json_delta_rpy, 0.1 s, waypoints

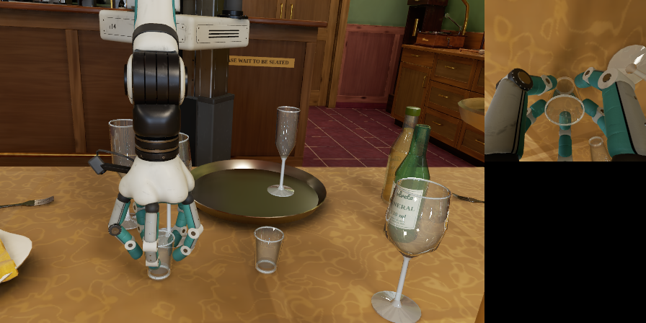R 569 475 48, 0 0 -100, -78 63 0, 47, tips 0 -31 146, 32 -11 146, 19 26 147, -19 26 147, -33 -11 146. Camera 972 845 387, -81 -47 -34, -52 85 6

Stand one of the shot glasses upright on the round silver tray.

{"arm": {"position": {"x": -0.6, "y": 0.3, "z": 0.6}, "grip": 0.25, "thumb": {"thumb_x": 0.0, "thumb_y": 4.0, "thumb_z": 1.0}, "index": {"index_x": -4.0, "index_y": 2.0, "index_z": 1.0}, "middle": {"middle_x": -3.0, "middle_y": -4.0, "middle_z": 0.0}, "ring": {"ring_x": 3.0, "ring_y": -4.0, "ring_z": 0.0}, "little": {"little_x": 4.0, "little_y": 1.0, "little_z": 1.0}}}
